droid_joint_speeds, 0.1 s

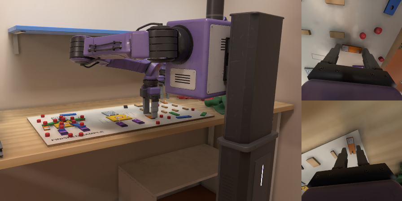R joints 120 38 36 95 -47 -66 -102, 532 -254 46, 0 0 -100, -38 -93 0, 30. L joints 87 28 76 121 52 94 -40, 345 29 29, 0 0 -100, -96 27 0, 70. Torso joints 715. Base. Camera -518 834 321, 72 -67 -19, -68 -73 1

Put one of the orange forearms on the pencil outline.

[-0.01, 0.00, 0.00, -0.01, 0.00, 0.00, -0.01, 0.68, -0.02, -0.02, -0.02, -0.04, -0.01, -0.02, -0.01, 0.26, 0.000, 0.000, 0.000, 0.00]
